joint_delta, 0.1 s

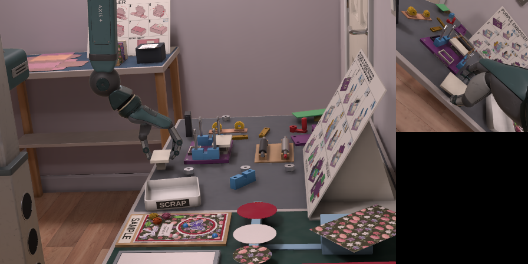R joints 85 55 130 -43 2, 112 -423 40, 2 -2 -100, 6 -100 2, 42, tips 15 17 124, 24 75 126, 6 74 125. Torso joints 755. Base. Camera -1467 -706 591, 95 11 -30, 9 -99 -8

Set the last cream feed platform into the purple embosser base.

R497444521538505486t501517497i499491499m500491498 B500500500
